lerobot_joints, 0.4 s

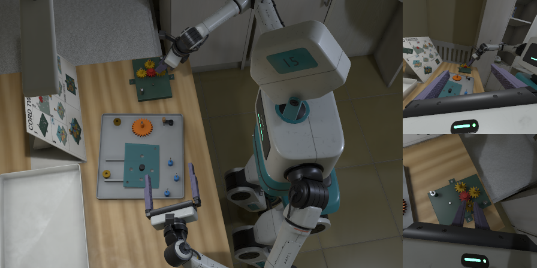R joints 20 86 -28 125 -123 74 69, 432 -442 53, 40 -21 -89, -46 -89 0, 22. L joints 30 45 -14 105 -53 72 -37, 438 107 259, 2 -99 -10, -94 -6 33, 128. Torso joints 308. Base. Camera 491 847 1814, -9 -49 -87, -99 10 5
{"right_j1.pos": 19.7, "right_j2.pos": 86.1, "right_j3.pos": -27.8, "right_j4.pos": 124.7, "right_j5.pos": -122.6, "right_j6.pos": 74.5, "right_j7.pos": 68.6, "right_grip.pos": 17, "left_j1.pos": 30.5, "left_j2.pos": 44.8, "left_j3.pos": -14.2, "left_j4.pos": 104.8, "left_j5.pos": -53.2, "left_j6.pos": 71.7, "left_j7.pos": -37.0, "left_grip.pos": 100, "t1.pos": 308.4, "forward.pos": 0.0, "left.pos": 0.0, "turn_left.pos": 0.0}

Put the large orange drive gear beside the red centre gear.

{"right_j1.pos": 28.2, "right_j2.pos": 79.2, "right_j3.pos": -24.0, "right_j4.pos": 126.9, "right_j5.pos": -118.8, "right_j6.pos": 87.0, "right_j7.pos": 62.3, "right_grip.pos": 22, "left_j1.pos": 30.5, "left_j2.pos": 44.7, "left_j3.pos": -14.2, "left_j4.pos": 104.8, "left_j5.pos": -53.3, "left_j6.pos": 71.7, "left_j7.pos": -37.0, "left_grip.pos": 100, "t1.pos": 308.4, "forward.pos": -0.1, "left.pos": 0.0, "turn_left.pos": 0.0}
